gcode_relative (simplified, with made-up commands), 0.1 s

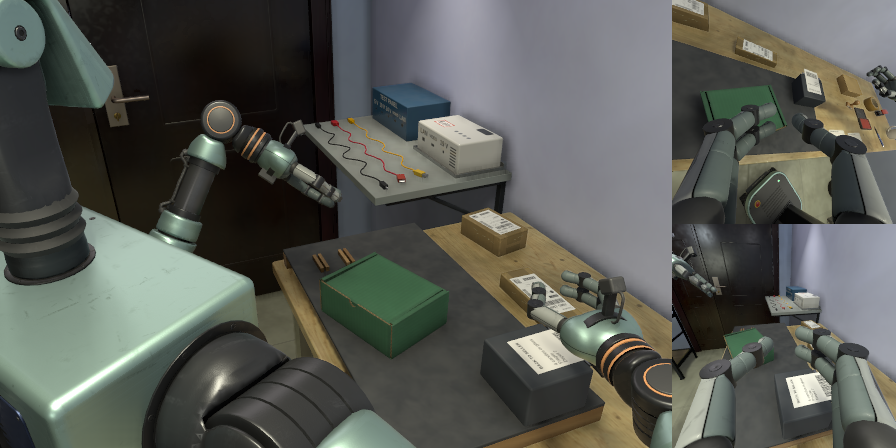R 561 -286 328, 72 69 -8, 69 -72 6, 24, tips 0 -21 146, 12 20 147, -12 20 147. L 610 133 343, 39 -71 -58, -58 -68 45, 17, tips 0 17 145, 12 -16 147, -12 -16 146. Base. Camera -116 -427 772, 70 53 -47, 59 -80 -3

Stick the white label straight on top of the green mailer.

T1 G91 G1 X0.1 Y0.6 Z-9.8 A0.0 B0.0 C0.0 S23.5
T2 G91 G1 X-0.5 Y0.1 Z-10.5 A0.0 B0.0 C0.0 S16.9
